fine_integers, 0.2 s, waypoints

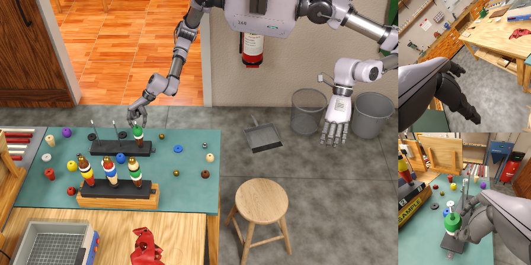R 358 -474 152, 48 16 -86, 22 -97 -6, 23, tips 16 19 124, 22 69 125, 5 45 63, -12 43 55, -28 40 51. L 418 341 434, 0 0 -100, -100 0 0, 96, tips 15 12 123, 26 -105 124, 5 -106 125, -16 -106 122, -40 -102 103. Base. Camera 1455 283 1482, -63 -26 -73, -34 94 -5
35820,-47436,15240,-29084,-2978,-7706,2307,1633,1871,12446,2243,6881,12532,500,4474,6265,-1179,4291,5531,-2780,4040,5068,41793,34081,43353,22201,-22215,1,9600,1501,1196,12309,2592,-10542,12444,500,-10618,12530,-1612,-10636,12167,-3972,-10202,10318,0,0,0

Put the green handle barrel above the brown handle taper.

33295,-49147,14690,-29196,-2531,-7767,2829,1539,1428,12451,2300,7459,12540,500,4428,6516,-1174,4193,5728,-2769,3944,5265,41792,34078,43349,22206,-22219,1,9600,1500,1195,12310,2592,-10540,12445,500,-10616,12531,-1612,-10636,12167,-3972,-10202,10319,-12,5,0
